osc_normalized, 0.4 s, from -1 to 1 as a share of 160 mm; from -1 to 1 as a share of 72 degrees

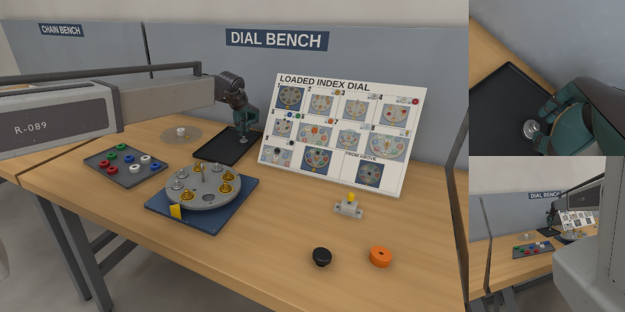R 874 -124 57, 0 0 -100, 100 4 0, 22, tips 15 29 122, 24 66 123, 7 66 123, -8 32 78, -19 32 70. Base. Camera 41 -588 494, 74 45 -50, 50 -86 -3

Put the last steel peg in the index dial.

[-0.002, -0.003, -0.144, 0.000, 0.000, 0.000, 0.52, 0.000, 0.000, 0.000, 0.000, 0.000, 0.000, 0.000, 0.000, 0.000, 0.000, 0.000, 0.000, 0.000, 0.000, 0.000, 0.000, 0.000, 0.000]
